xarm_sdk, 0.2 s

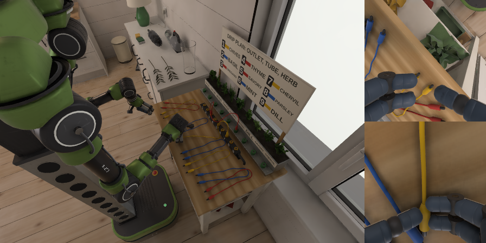R 379 33 758, -6 2 -100, -30 -95 0, 4, tips 0 -11 126, 12 9 129, -12 9 130. L 269 225 843, 44 -21 -87, -53 73 -44, 18, tips 0 18 129, 12 -17 131, -12 -17 131. Base. Camera 249 -542 1608, 18 62 -77, 92 -37 -9
right.set_servo_cartesian([379.2, 33.4, 758.4, -179.8, 3.7, -17.7])
right.set_gripper_position(24)
right.move_thumb(0.0, -11.4, 126.4)
right.move_index(11.5, 9.0, 128.9)
right.move_middle(-11.5, 9.4, 129.7)
left.set_servo_cartesian([269.5, 224.9, 842.9, -153.0, 12.1, -138.0])
left.set_gripper_position(124)
left.move_thumb(0.0, 18.3, 129.4)
left.move_index(11.5, -17.0, 130.9)
left.move_middle(-11.5, -17.2, 131.1)
base.move(0.0, 0.0, 0.0)

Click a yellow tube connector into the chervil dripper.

right.set_servo_cartesian([378.3, 32.6, 766.4, -179.9, 3.9, -17.7])
right.set_gripper_position(0)
right.move_thumb(0.0, 3.7, 116.5)
right.move_index(11.5, -3.1, 122.4)
right.move_middle(-11.5, -4.2, 121.7)
left.set_servo_cartesian([269.6, 224.8, 842.9, -153.0, 12.1, -138.0])
left.set_gripper_position(126)
left.move_thumb(0.0, 18.4, 129.9)
left.move_index(11.5, -17.4, 131.0)
left.move_middle(-11.5, -17.9, 131.3)
base.move(0.0, 0.1, 0.0)
